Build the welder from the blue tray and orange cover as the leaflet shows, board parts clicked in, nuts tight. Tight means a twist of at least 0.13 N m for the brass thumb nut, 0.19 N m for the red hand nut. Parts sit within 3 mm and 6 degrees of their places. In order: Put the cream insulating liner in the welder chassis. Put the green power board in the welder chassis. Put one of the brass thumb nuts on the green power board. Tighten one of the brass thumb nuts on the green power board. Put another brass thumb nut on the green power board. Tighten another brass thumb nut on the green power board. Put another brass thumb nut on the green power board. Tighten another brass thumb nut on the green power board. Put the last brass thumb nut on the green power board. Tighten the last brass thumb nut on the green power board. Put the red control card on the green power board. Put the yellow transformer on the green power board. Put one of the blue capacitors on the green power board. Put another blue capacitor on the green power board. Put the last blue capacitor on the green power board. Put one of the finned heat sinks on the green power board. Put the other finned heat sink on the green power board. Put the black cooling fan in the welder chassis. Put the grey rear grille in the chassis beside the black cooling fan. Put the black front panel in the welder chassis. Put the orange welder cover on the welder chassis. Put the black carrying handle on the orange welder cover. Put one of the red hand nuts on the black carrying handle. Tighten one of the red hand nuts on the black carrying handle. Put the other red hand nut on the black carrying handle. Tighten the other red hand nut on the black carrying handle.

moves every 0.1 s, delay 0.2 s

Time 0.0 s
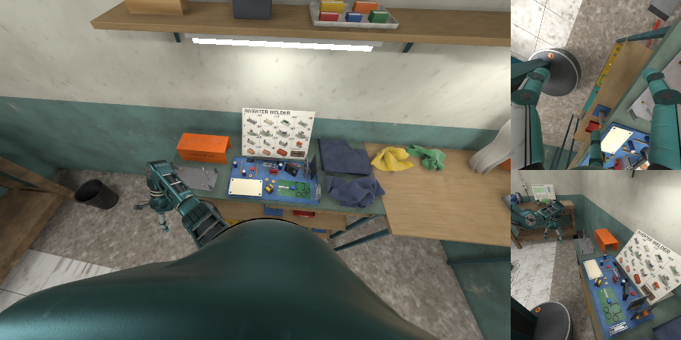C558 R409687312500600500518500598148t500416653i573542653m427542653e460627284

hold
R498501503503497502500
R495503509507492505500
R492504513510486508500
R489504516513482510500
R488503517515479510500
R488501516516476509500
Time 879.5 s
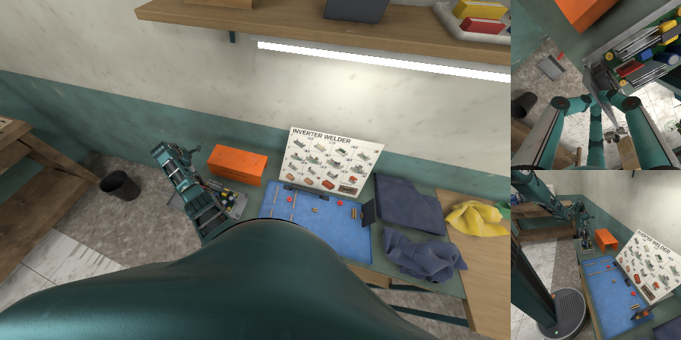C558 R418679355503600494512494401000t500495650i510506653m495503651e462623291

R500506500
R500505500
R500504500
R501505500
R501505500
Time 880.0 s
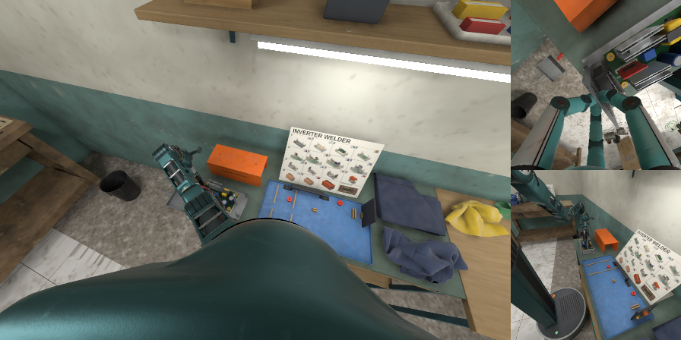C558 R418682355503600494512494401000t500494650i510506653m495503651e462623291

R500505500
R500505500
R500504500
hold
R500500500
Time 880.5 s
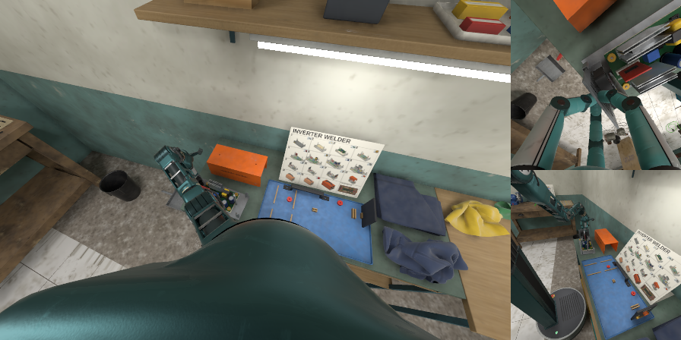C558 R418684355503600494512494401000t500495650i510506653m495503651e462623291

hold
hold
hold
hold
hold
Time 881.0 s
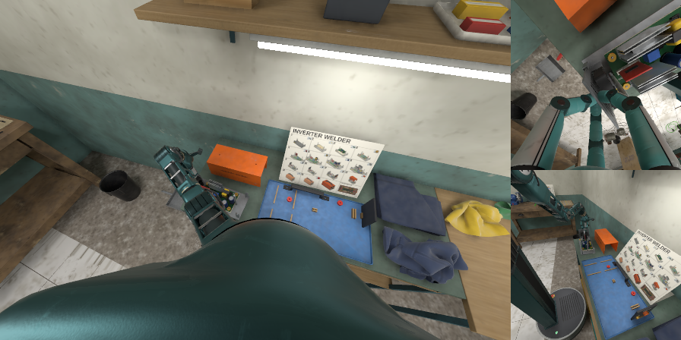C558 R418684355503600494512494401000t500495650i510506653m495503651e462623291

hold
hold
hold
R501500500
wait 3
Rt500524482i463479465m532481468
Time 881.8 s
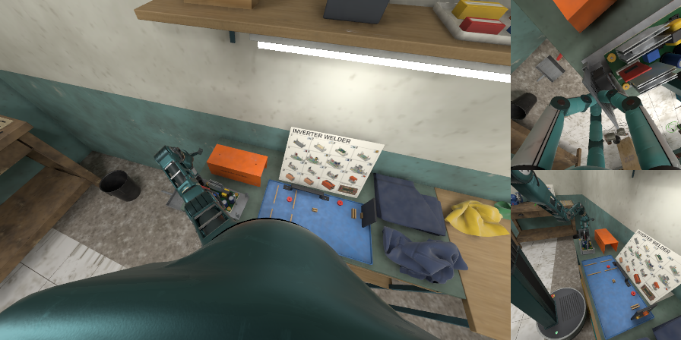C558 R418684355503600494512494401000t500495650i510506653m495503651e462623291

Rt500510492i478487483m518490485
Rt500493500i498499496m497501498
Rt500488503i506504500m489506502
Rt500488503i507504500
Rt500490503i506504501m490506503
Rt500497501i503502501m496502501
Ri500500501
Rt500501500i499499500
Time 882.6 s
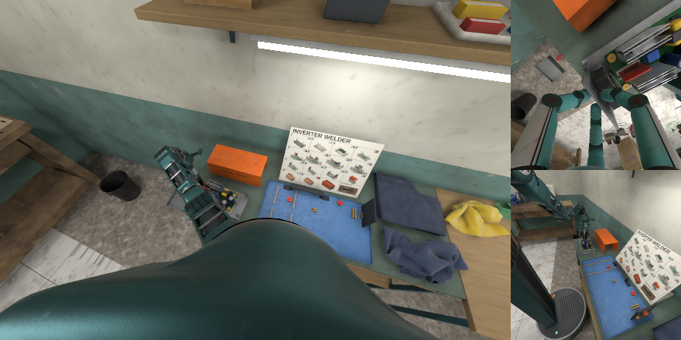C558 R419684355503600494512494401018t500482652i515509652m486508652e462623291

hold
hold
R500483499
R500463499t500498500i502501500m498501500
R500449500t500495500i505503500m496502500
R501445501499501501500
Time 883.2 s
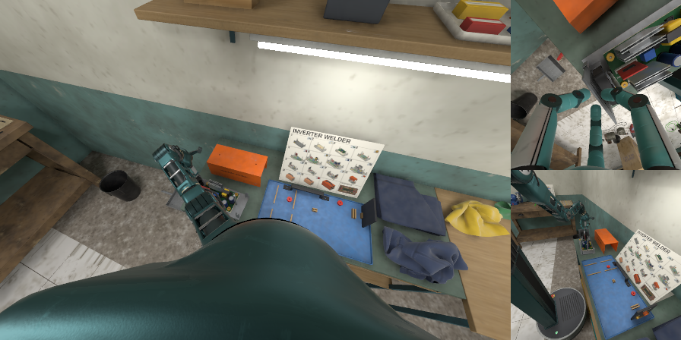C558 R419679355503600495512494401021t500481653i516509653m483510653e462623291

R504456507499509506500i503502500
R508473514498518512500
R512488518496523515500
R515497519496525516500
R516501518496526516500
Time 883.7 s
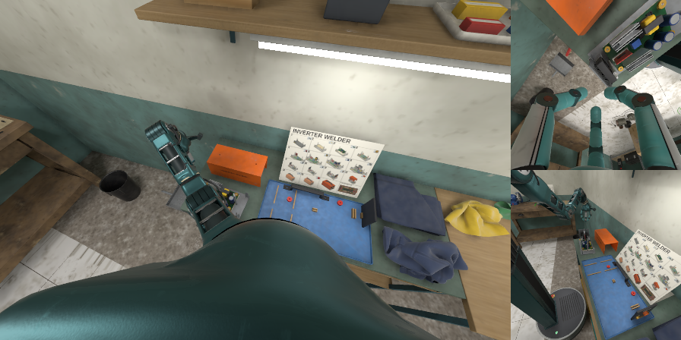C558 R420657359489599494495493400031t500476653i521512653m480512653e463620295

R517502517496526515500
R519503517496526514500
R522504516496526514500
R524504515496527514500
R526504514495527513500
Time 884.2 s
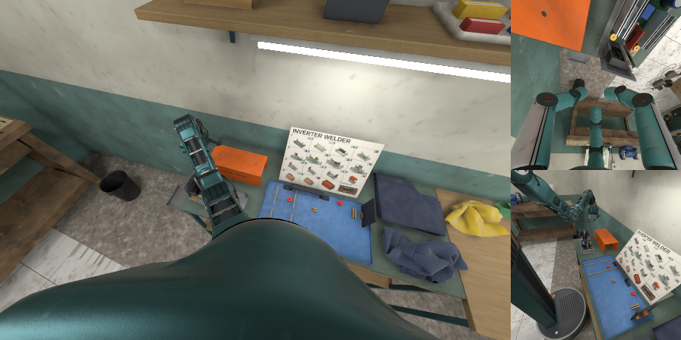C558 R428658369461592498455479413031t500476653i521512653m479512653e472622299

R528505512495527513500
R529505511495527513500
R531506510494527512500
R533506510494527511500
R535507508494528511500
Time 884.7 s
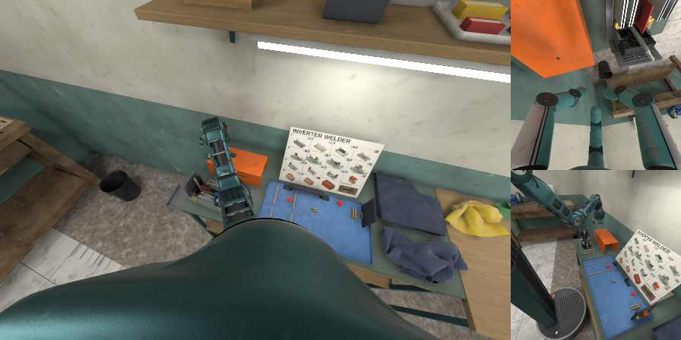C558 R442660376442580516426457448031t500476653i521512653m479512653e483627299

R536507506494528511500
R538507504494528510500
R539508503493528509500
R540509501493528509500
R541508500494528509500
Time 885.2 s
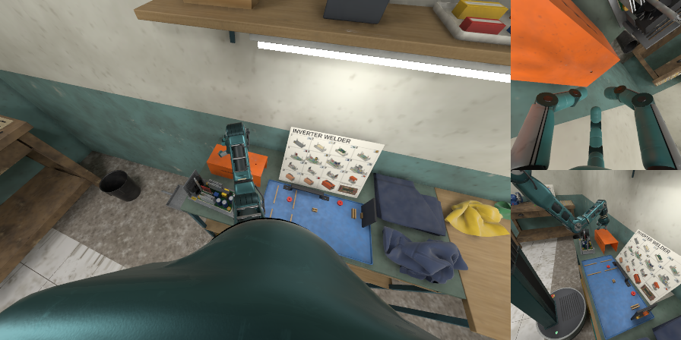C558 R463664382442570542423436501031t500476653i521512653m479512653e493631296

R542509498494528508500
R543509497494529508500
R544509495494529507500
R544509493494529507500
R545509492495529507500
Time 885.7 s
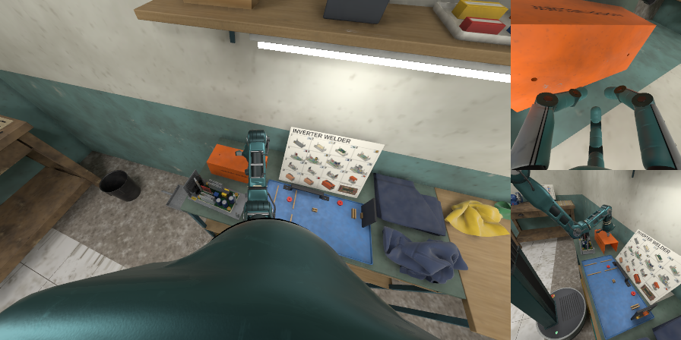C558 R487669382460568561448428546031t500476653i521512653m479512653e501635292

R545509491495529507500
R545507489495529506500
R545507488496529506500
R546507487497530505500
R546506486497530505500
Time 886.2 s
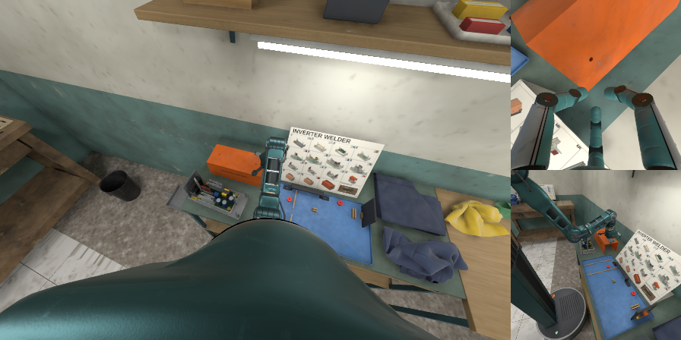C558 R513673377488571569491430571031t500476653i521512653m479512653e508638287

R545505485498530506500
R545505485498530505500
R544504485499530505500
R544502485500530505500
R543502483501530505500
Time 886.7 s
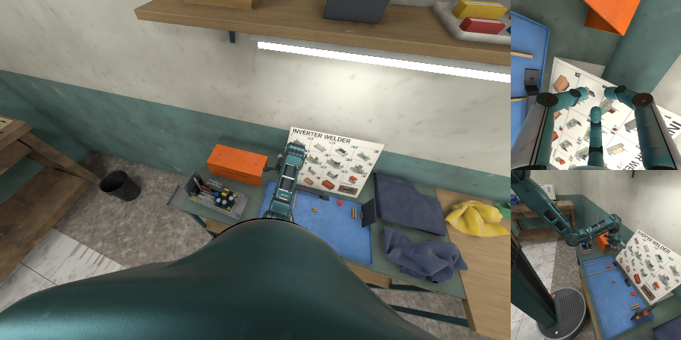C558 R537676370516574565534434567031t500476653i521512653m479512653e514639283

R543501483502530504500
R542500483503530504500
R541499483504530505500
R539499483504530505500
R538498483505530505500
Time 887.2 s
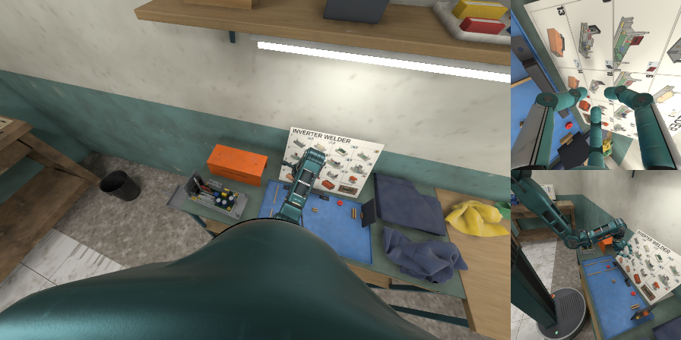C558 R562677361543576549571438534031t500476653i521512653m479512653e521639281

R537498483506529505500
R536498483506529505500
R534497483507529506500
R533496482508529506500
R532497482509529506500
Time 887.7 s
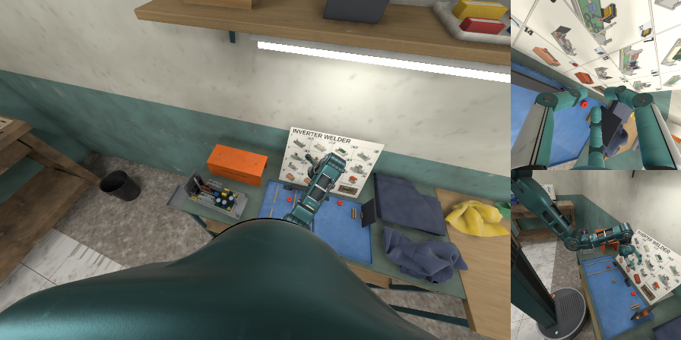C558 R585676350558578525582447478031t500476653i521512653m479512653e528637280

R531497483510528506500
R529496483510528506500
R528497482510527507500
R527497482511527507500
R525496483512527507500
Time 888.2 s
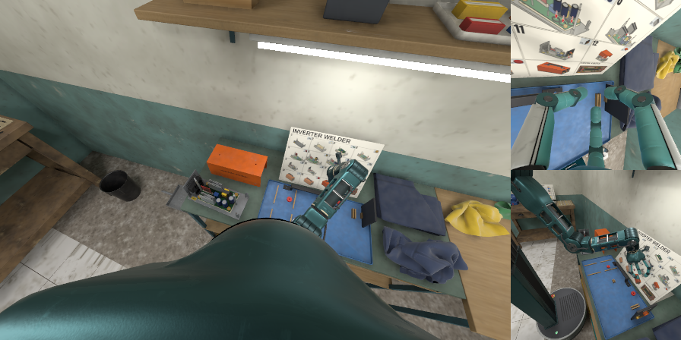C558 R601675341557582509564462433031t500476653i521512653m479512653e535636278

R524496483513527508500
R523497483513526508500
R521497483513525508500
R520497483514525509500
R519496483514525510500
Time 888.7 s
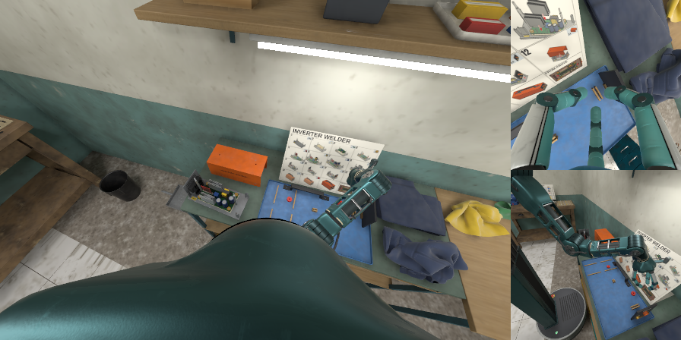C558 R616673330544590501520491402031t500476653i521512653m479512653e542634274

R517497484513523509500
R509498490508514505500
R502500496
R500500500
R500500500500500500500
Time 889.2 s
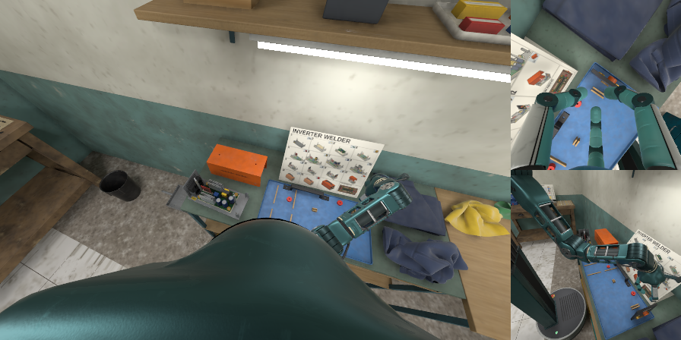C558 R623672323532595506483512402031t500476653i521512653m479512653e546633270

hold
R501500499501501501500
R506499492506510505500
R511497485512519509500
R512497484515521511500
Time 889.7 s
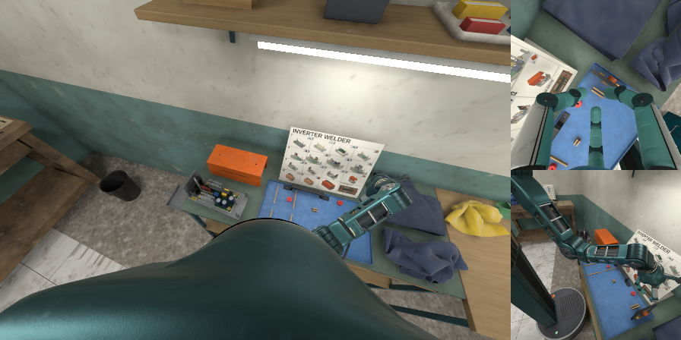C558 R624672323530595507480514403031t500476653i521512653m479512653e547633270

R511498484514520511500
R509500485513518510500
R507501487512516509500
R504503489510513508500
R503505490508511507500
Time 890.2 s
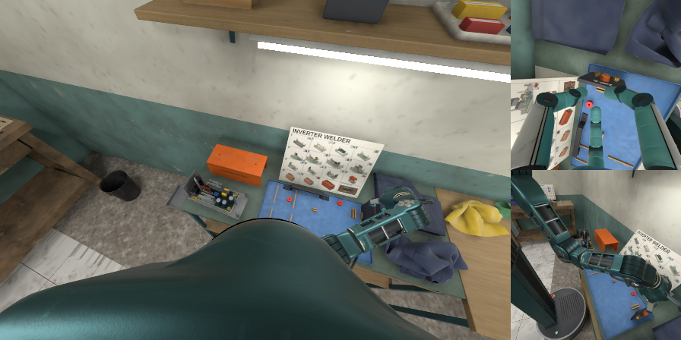C558 R629671315516596523442528423031t500476653i521512653m479512653e550632264

R502510493506507505500
R501513496503504503500
R500509498501502501500
hold
hold
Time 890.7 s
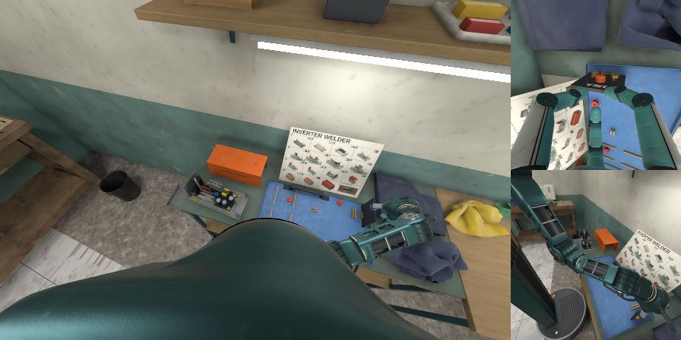C558 R631676311510594532429530436031t500476653i521512653m479512653e550633260

hold
hold
R501508500500498501500
R503516500501497501500
R503518500
R501518500
